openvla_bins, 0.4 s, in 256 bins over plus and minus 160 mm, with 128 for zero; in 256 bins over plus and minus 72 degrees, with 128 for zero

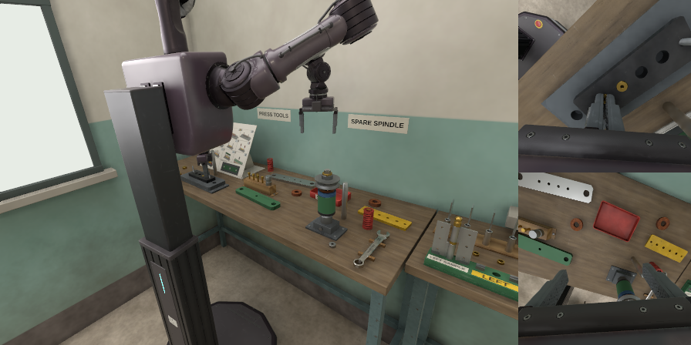R 226 -164 1014, 7 93 37, 94 6 -35, 110. L -275 12 1377, 8 92 38, -2 -38 93, 4. Base. Camera 561, -8 -92 -37

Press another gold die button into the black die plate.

127 128 128 128 128 128 255 136 76 108 128 130 129 75 128 128 128
